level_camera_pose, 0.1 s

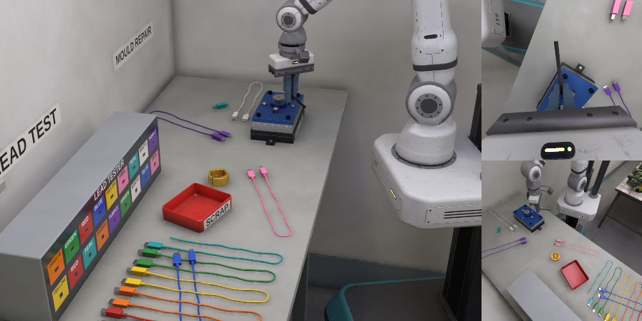R 127 755 1701, 1 100 0, -93 1 -37, 5. Camera 881, 0 49 87, 100 1 0
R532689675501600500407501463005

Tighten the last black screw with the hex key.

R533689671501600500431500428000
